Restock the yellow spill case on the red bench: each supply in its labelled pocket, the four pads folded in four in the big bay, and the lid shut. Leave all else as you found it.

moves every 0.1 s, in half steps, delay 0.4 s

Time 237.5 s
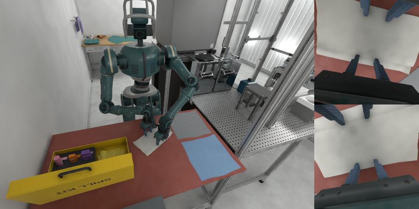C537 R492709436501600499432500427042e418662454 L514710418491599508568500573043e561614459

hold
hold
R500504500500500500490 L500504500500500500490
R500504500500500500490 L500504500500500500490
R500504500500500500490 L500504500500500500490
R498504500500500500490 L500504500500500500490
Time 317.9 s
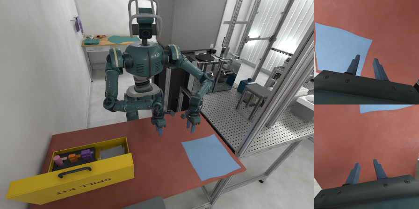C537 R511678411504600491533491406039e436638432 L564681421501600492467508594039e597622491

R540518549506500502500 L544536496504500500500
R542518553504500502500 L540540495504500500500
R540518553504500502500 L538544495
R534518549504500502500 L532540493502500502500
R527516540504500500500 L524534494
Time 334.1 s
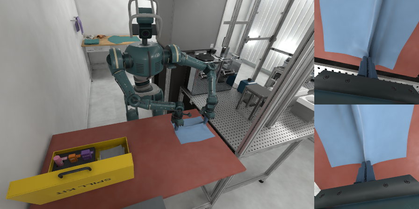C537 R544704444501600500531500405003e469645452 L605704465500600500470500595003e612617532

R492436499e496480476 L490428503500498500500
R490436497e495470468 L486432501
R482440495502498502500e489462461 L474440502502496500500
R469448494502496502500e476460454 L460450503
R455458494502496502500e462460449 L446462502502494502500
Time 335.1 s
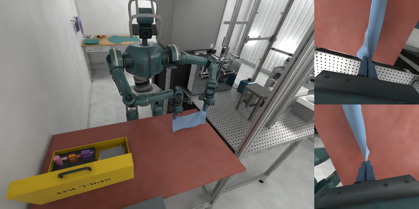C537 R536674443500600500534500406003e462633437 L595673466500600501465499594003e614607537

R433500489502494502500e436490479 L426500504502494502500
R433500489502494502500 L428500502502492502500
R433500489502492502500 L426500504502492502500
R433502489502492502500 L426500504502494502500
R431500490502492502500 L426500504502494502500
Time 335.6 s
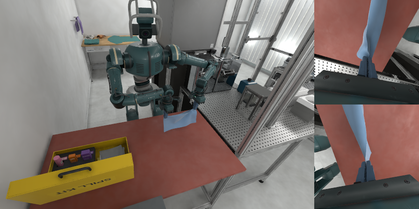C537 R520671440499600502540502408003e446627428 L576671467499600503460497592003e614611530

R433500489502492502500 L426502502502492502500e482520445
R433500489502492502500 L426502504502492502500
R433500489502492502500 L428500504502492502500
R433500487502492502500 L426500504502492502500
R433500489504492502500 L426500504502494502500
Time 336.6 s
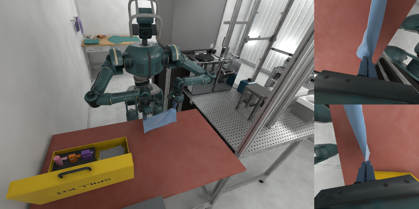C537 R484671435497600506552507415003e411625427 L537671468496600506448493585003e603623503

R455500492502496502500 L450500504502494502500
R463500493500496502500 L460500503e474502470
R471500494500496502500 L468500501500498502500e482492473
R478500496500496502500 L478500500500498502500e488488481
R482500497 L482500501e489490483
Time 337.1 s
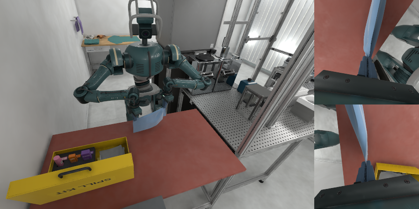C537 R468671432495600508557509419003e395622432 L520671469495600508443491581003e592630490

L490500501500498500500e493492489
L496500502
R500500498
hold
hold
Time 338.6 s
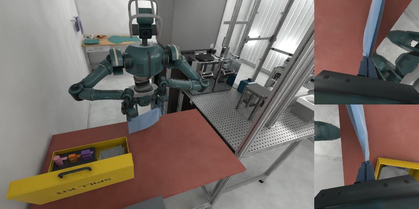C537 R460671431494599508560510420003e389619435 L511671470493599508440490579003e587628483

R500512498502500502500 L502512498
R502520498504500504500 L502522498504500502500
R504528496504500504500 L504528496504500504500
R509534487504500504500 L511532487506500504500
R514534479504500504500 L516534479506500504500
R520534472506498504500 L520536474506500505500
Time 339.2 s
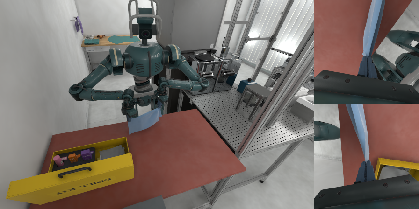C537 R460672430494599509560511420003e389620435 L511672470493599509440489579003e587629484

R522534472504498506500 L522534472504500506500
R522534470504500506500 L524532470504500504500
R522534470504500504500 L524532470504500504500
R522532470504500504500 L524534470506500504500
R522532470504500504500 L524534470506500504500
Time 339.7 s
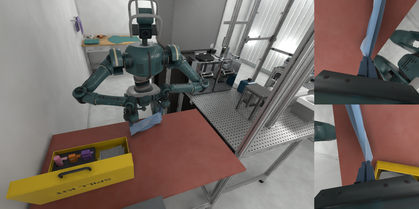C537 R463681426490599514559517421003e395624433 L514680466490598514441482579003e589631487

R524532470504500504500 L524534470504500504500
R522534470504500504500 L522532472504500504500
R522534470504500506500 L522532472506500504500
R522532468504500506500 L522532470506500504500
R522532468504500504500 L524534470504500504500
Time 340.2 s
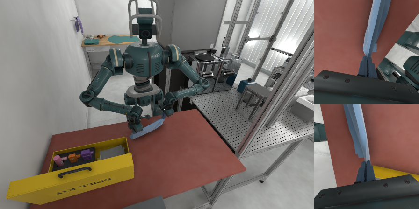C537 R469689419486597519559523422003e405628430 L520689458486597519442476578003e590633490

R522532470504500504500 L524534470504500504500
R522532470504500504500 L524532470504500504500
R522530470504500504500 L522530472504500504500
R518526474504500504500 L518526476506500504500
R516520479504500506500 L516520479506500504500
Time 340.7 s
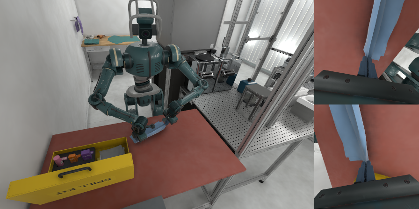C537 R475698411482595524557530424003e417631428 L526698450482595524443470576003e588634489

R511512483 L513512485504500504500
R507508489502500504500 L509508489
R504504494
L502502498500500500500
hold
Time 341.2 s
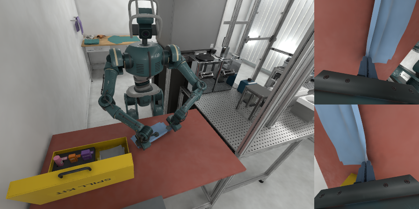C537 R480706404479593529556536425003e432633428 L531705443478593529444464574003e584636487

hold
R498500500500500500520 L500500502500500500520
hold
hold
hold
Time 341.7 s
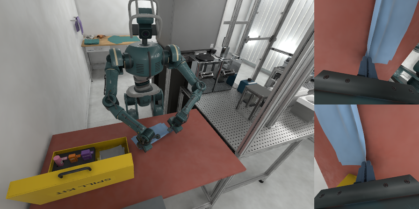C537 R481707403477593530555538426003e436633429 L532707442477593530445462574003e584637487

hold
hold
R504494496 L502492496
R507486493 L505484492
R509478489 L509478487500500500503
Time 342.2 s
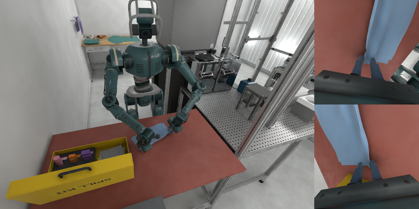C537 R481707403477593530555538426023e435633428 L533707442477593530444462574023e584637487

R509474487500500500504 L509474487500500500504
R509472489 L509472485
R510470495498504498504e497482490 L509470483498504498500
R505476510494512498500 L505476484494514496500
R498486524490522497500 L499484484490522497503
R495492537488526495500 L493492485488526497500
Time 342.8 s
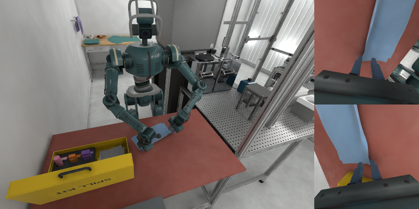C537 R483703401477593530555538426024e437631428 L534702440477593530444462574027e584635486

R491494541488528495503 L491494485488528497500
R491496543488530497500 L491496487486528495500
R492496545488530497500 L491494487486528495503e497486488
R494494545488528495500 L491494485486528495500e495486486
R491494543488528495503 L491494485486528497500e495488488
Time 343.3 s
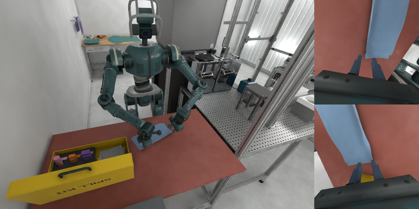C537 R483697404483595526546531417028e429630427 L535697435483595526454469583030e584631483

R491496543488528497500 L489496485486528497500
R491496543488528497500 L491494485486530497503
R491496543486530497500 L491496485486530495500
R491494541486530495504 L491494485488528495500
R491494541488528495500 L489494485488528497500
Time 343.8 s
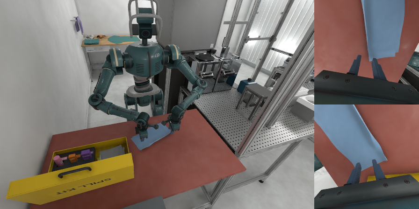C537 R481696416493598517523518404034e414632430 L532696432492598517477481596033e582629480

R491496541488528497500 L489494485486528497503
R497498536490528497500 L485498487488528497500
R503502532494530496500 L481502489492530499500
R508506525496532496500 L477506492496530500500
R512510523498532498503 L475508494500530500500
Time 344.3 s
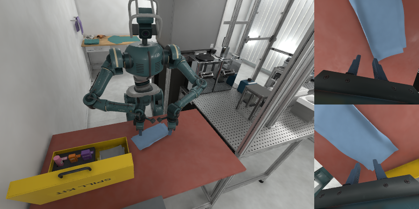C537 R479695427499600505497505400038e405635434 L529694427498600506503494600036e581627478

R516510521498530496500e510514505 L474510496500532500500
R518510521498530496500 L472510496500532500503
R516508521498532496500 L471510494500532500500
R516508521500532496500 L471508494500532500500
R516510521498532496500 L472510496500532500500
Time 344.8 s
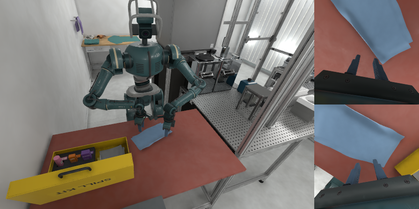C537 R480695435502600498469499405041e404639437 L524695425500600500530500595039e578626475

R516510521498530496500 L474510496500530500500
R516510519498530496500 L474510496500530500500
R515510517498528496500 L476508496500530500500
R513508515498526496500 L476508496500526502500
R509506515500522496500 L482506495500522502500
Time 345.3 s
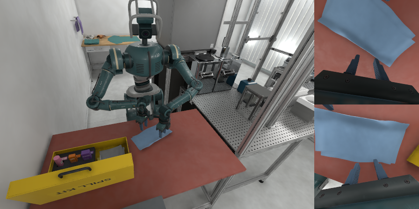C537 R484698440504600495443499418041e406644440 L517698424500600501557500583042e572627472

R509504511500518498500 L484506497500516500500
R507504509500514498500 L488504499500514500500
R506504505500510498500 L490502499500510500500
R504502504498506498500 L494502500500508500500
R502502504500504500500 L496502500
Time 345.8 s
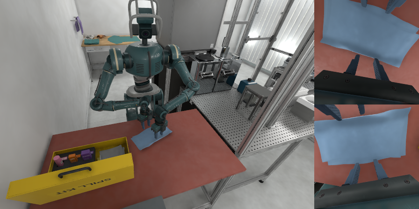C537 R488700444506600492425500434041e409649444 L511700423499600501575500566042e566628469

hold
R500500500
hold
hold
R500508500 L500508500
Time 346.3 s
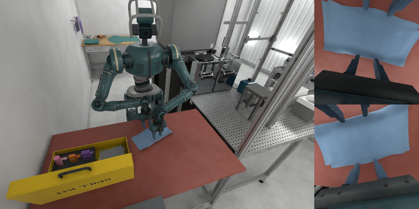C537 R489701446507599491419500441041e410651445 L508701422499600501581500559042e564628469

R500516502500502500500 L498516502500502500500
R500522502500502502500 L496522502
R500524502 L496524502
R500524502502502500500 L498522502500502500500
R498520502 L498520502
R498516500 L498518502
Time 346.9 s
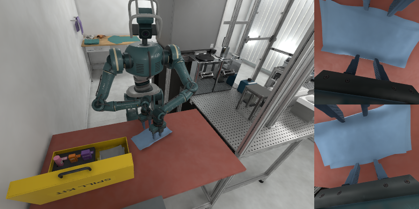C537 R489703446506599492419500442041e411651446 L508703423499600501581500558042e564629469

R500514500 L498516500
R500514500 L502514500e496498498
R500512500 L502510500
L500504500
R500506500500500502500
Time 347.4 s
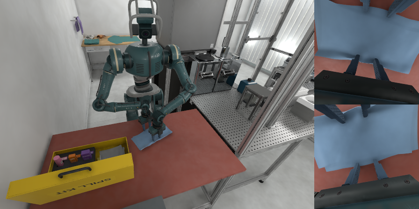C537 R489708447506600493418501443041e411653447 L507708423499600502582500557042e562631470

hold
hold
R500502500502500502500
R500496500
R504496496502500502500
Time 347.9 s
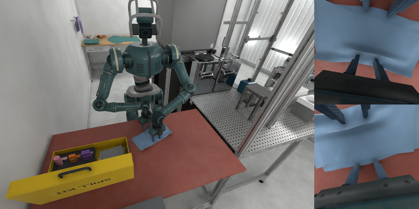C537 R489710447505600492418500443041e411653448 L507710423499600501582500557042e561631469

R505496492
R504504494
R502508498
R500508500
R500506500
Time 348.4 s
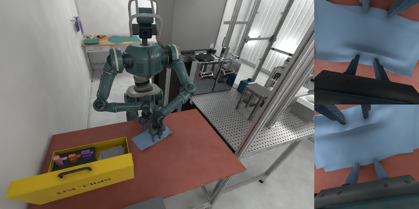C537 R489709446504600494418500443041e412653447 L507710423499600502582500557042e561631469

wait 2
L500502498
R500504500500500500490 L500502498500500500490
R500504500500500500490 L500502500500500500490
R500504500500500500490 L500502500500500500490
R498504500500500500490 L500502500500500500490
R498504500500500500490 L500502500500500500490
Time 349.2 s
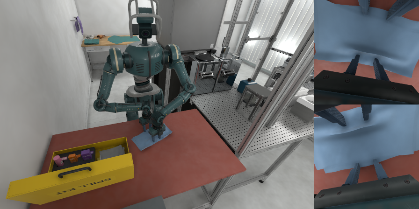C537 R490709446504600494418500443041e412653447 L507710423499600501582500557042e561631469

R498504500500500500490 L500502500500500500490
R498504500500500500490 L500502500500500500490
R498504500500500502490 L500502500500500500494
R500504500500500502492 L500502500500500500495
R500504500500500500494
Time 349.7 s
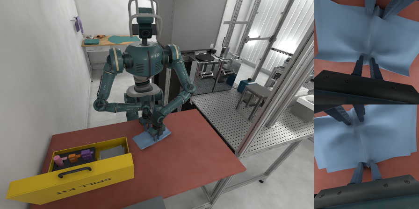C537 R490709446505600494418500442021e412653447 L507710423499600501582500557016e561631469

hold
hold
hold
hold
hold
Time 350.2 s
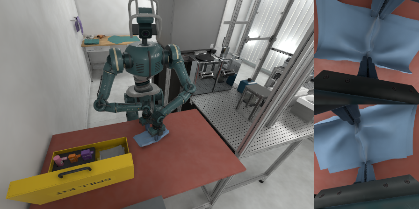C537 R490709445504600494418500442003e412653447 L507710423499600501582500557003e561631469

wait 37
R498502502 L500500500
R498498502 L500496500
R498496502 L502492498
R500492500 L502490498
R500484500 L500486500
R500478500e501492488 L500480500
R500470498 L500470500
R500464498500498502500 L502464500
R498456500498496502500 L502456502498498502500
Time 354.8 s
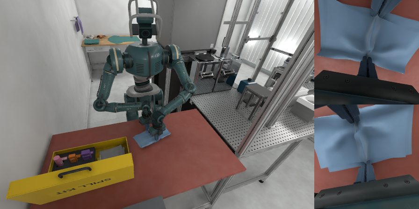C537 R490708446504600494418500442003e412653447 L508708423499600501582500557003e562631469

R498450500498494502500 L502450504498494504500
R498442498498494504500 L502442502498492504500
R498444496498494504500 L502442502498492502500
R498462498498496502500 L502462500
R498486500 L500486502
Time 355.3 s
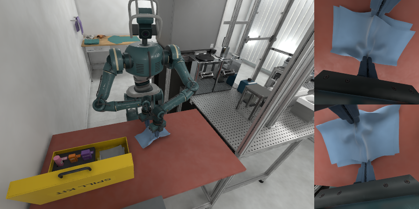C537 R489699446504600493419499441003e413650444 L508699424498600500581501558003e565627469

hold
hold
hold
R498478498498496502500 L502476500498498502500
R496456496496492504500e510470473 L502454502498492504500
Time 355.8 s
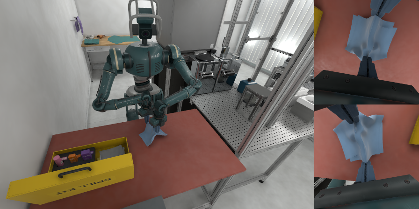C537 R489689445502600492422497438003e414648441 L508689424497600499579503562003e569623469

R495454492496484504500e505454461 L504452502496486504500
R491468487496478504500e497450462 L504468504496480504500
R487480485496476504500e491452469 L504478502496476504500
R485484483496476504500e488462479 L504482502496474504500
R487484483496474504500e487472485 L504484502496474506500
R487486483496474504500 L504486504496474506500
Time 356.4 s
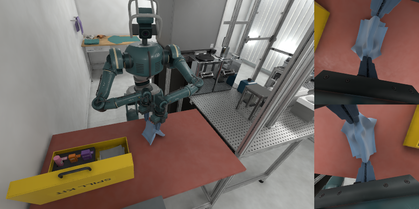C537 R488682444501600490426494433003e415642436 L509682424495600497575506566003e572620469

R489486483496474504500 L502488504496474504500
R488486481496474504500 L502486504496472504500e510494505
R488486481494474504500 L502486504496474504500
R490486481494474502500 L500486504496474504500
R490488481494474502500 L500488506496474502500
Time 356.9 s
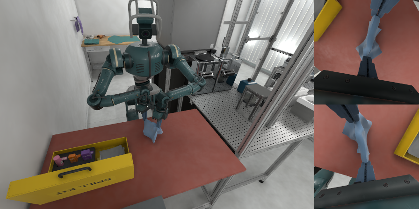C537 R485678440500599487443489419003e412633431 L510677425491599492558511581003e576620471

R490486481494474502500 L500486506494474502500
R492486481494474502500 L500486506494474502500
R492486479494474502500 L498486504494474502500
R492486479494474502500 L496486504496474502500
R492486481494474500500 L496486506496474502500
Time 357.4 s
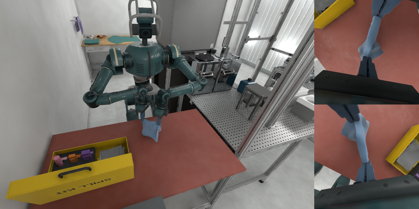C537 R482674435500598482465484408003e409628429 L510674426491599486536516592003e579620473

R494486480494474500500 L496486506494474502500
R494486480494474500500 L496486506494474500500
R496486480494474500500 L496486506494474500500
R496486478494474500500 L495486506494474500500
R496486478494474500500 L495486506494474502500
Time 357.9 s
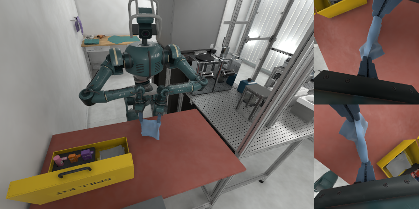C537 R480670429504597478488478403003e404623428 L510670427493598480512521597003e579620474

R496486480496474500500 L494486504494474500500
R498486480494474498500 L494486504494474500500
R498486480494474498500e481494508 L492486505494474498500
R499486482494476498500 L492488505496476498500
R499488484496478498500 L492488505496478500500
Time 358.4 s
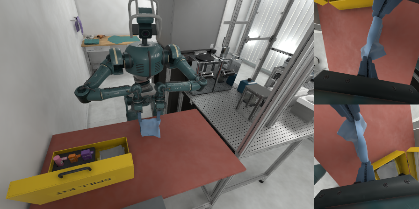C537 R479667424509596474511473404003e399619429 L508666429498596473489527596003e578621473

R501490484496482498500 L492490505496482500500
R501492488496486500500 L494492504496486498500
R499494492498488500500 L496494502498488498500
R499494492498490500500 L496494502498490500500
R499496492498492498500 L498496500498492500500
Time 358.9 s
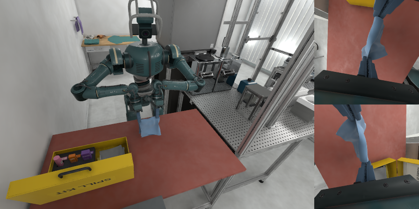C537 R479663419516595472532468411003e394616430 L507663430505595468468531589003e574621471

R502496494498494498500 L498496502498494500500
R500498498500496500500 L500498500500496500500
L500500500
hold
hold
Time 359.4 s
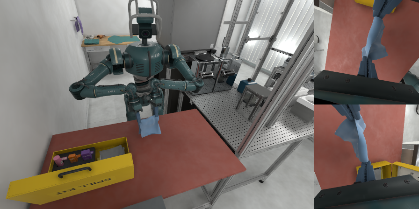C537 R479661417520594472541466415003e392615431 L505661431509594467459534585003e572621469

Re500510502
Re503530508
Re505544512
Re507550515
R500500500498500500500e509552517
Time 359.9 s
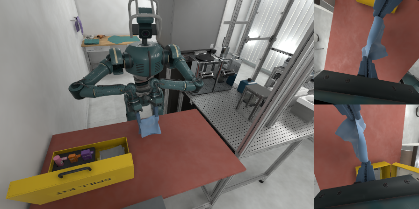C537 R479661416520594472543466416003e392614431 L505661431509594467457534584003e571621469

Re514554519
Re516554519
Re513538515
hold
hold
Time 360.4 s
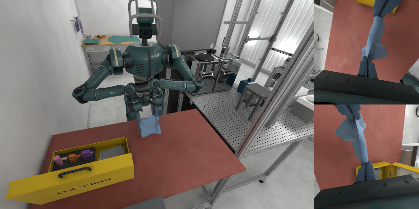C537 R478661416521594472543466416003e394625434 L505661431509594467457534584003e571621469

hold
hold
hold
B500497498
B500492495
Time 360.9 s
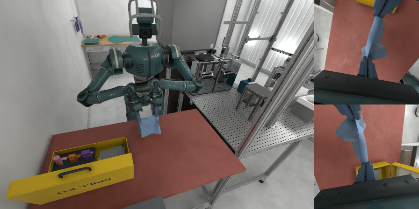C537 R478661416520594472543466416003e396633437 L505661431509594467457534584003e571621469

B500485492
B500479489
B499474486
B499470483
B499467481
B499465480
B499463479
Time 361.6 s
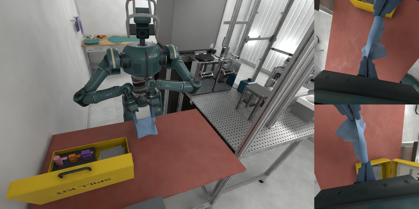C537 R471661415520594471541466415003e389632437 L498661428508594466459534585003e565621466

B499464479
B499465480
B499467482
B499469483
B499473484
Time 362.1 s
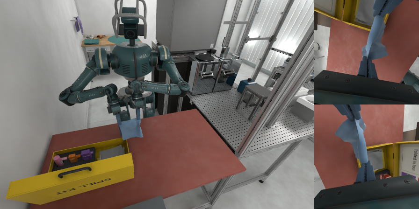C537 R446661410518594470535466413003e366632439 L474661422506594466465534587003e544621455

B500478487
B500484491
B500489494
hold
hold
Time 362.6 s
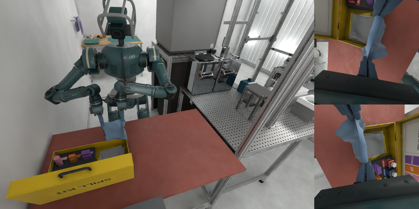C537 R422661408516594469529466411003e344632442 L451661418504594466471534589003e522621446

hold
hold
hold
hold
hold
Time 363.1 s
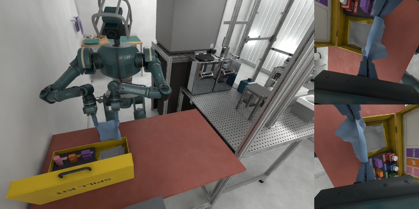C537 R415661408515594469527466410003e337632443 L444661417503594466473534590003e516621443

hold
hold
hold
hold
hold
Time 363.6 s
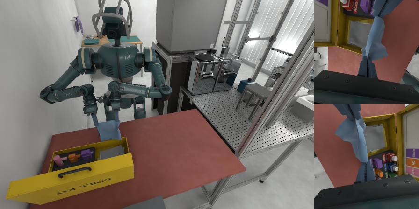C537 R415661408515594469527466410003e338632443 L444661417503594466473534590003e516621443

hold
hold
hold
hold
hold
